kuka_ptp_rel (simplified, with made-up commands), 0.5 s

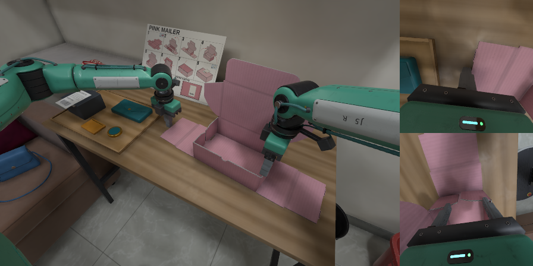R joints 115 30 -126 96 -68 67 -33, 610 -168 90, -2 0 -100, -100 5 2, 78. L joints 83 41 -91 88 85 -84 45, 649 243 12, 1 0 -100, -4 -100 0, 0. Torso joints 517. Base. Camera 228 -169 523, 61 38 -70, 53 -85 0

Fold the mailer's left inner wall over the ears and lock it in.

R: PTP_REL {A1 0.02, A2 0.05, A3 -0.01, A4 0.08, A5 -0.03, A6 -0.03, A7 0.03}
R: GRIP(77.8)
L: PTP_REL {A1 0.05, A2 -0.36, A3 0.31, A4 0.07, A5 0.20, A6 -0.18, A7 0.26}
